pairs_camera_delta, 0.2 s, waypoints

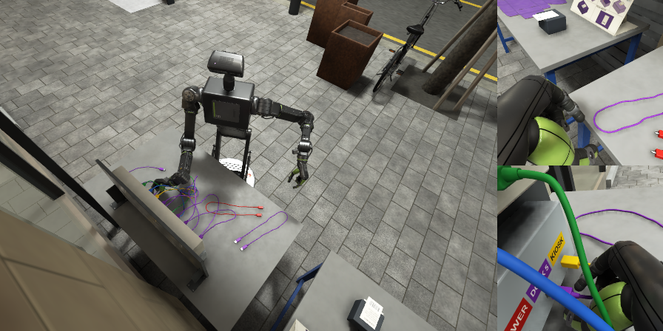R -555 171 1359, -50 84 22, -77 -55 33, 12, tips 15 28 124, 15 65 125, 6 44 74, -10 41 65, -21 40 59. L 252 106 1326, -56 70 45, -54 -72 44, 18, tips 15 -24 124, 15 -70 125, 7 -43 74, -10 -41 66, -21 -39 59. Base. Camera 1310, 8 -56 -82

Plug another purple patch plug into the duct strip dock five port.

R: position x=+3 y=-2 z=+3 rotation rx=-1.9 ry=-2.4 rz=+0.3 grip=-2 thumb thumb_x=+0 thumb_y=+1 thumb_z=+0 index index_x=+0 index_y=-1 index_z=+0 middle middle_x=+0 middle_y=+0 middle_z=+0 ring ring_x=+0 ring_y=+0 ring_z=+0 little little_x=+0 little_y=-1 little_z=+1 | L: position x=+0 y=+0 z=+0 rotation rx=+0.0 ry=+0.1 rz=+0.0 grip=-1 thumb thumb_x=+0 thumb_y=+0 thumb_z=+0 index index_x=+0 index_y=+0 index_z=+0 middle middle_x=+0 middle_y=+0 middle_z=+0 ring ring_x=+0 ring_y=+0 ring_z=+0 little little_x=-1 little_y=+0 little_z=+0 | base forward=+0 left=+0 turn_left=+0.0
